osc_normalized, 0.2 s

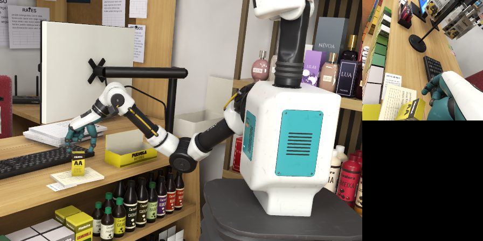R 542 -380 110, 6 -9 -99, 97 24 3, 37, tips 15 11 124, 15 82 125, 7 44 74, -10 41 65, -22 39 59. Camera 339 889 526, -10 -97 -23, -99 8 8

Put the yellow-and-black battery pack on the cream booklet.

[-0.038, 0.070, 0.036, -0.014, -0.184, -0.126, 0.38, 0.006, 0.006, 0.000, 0.004, -0.007, 0.000, 0.000, 0.000, 0.000, 0.000, 0.000, 0.000, 0.000, 0.000, 0.000]
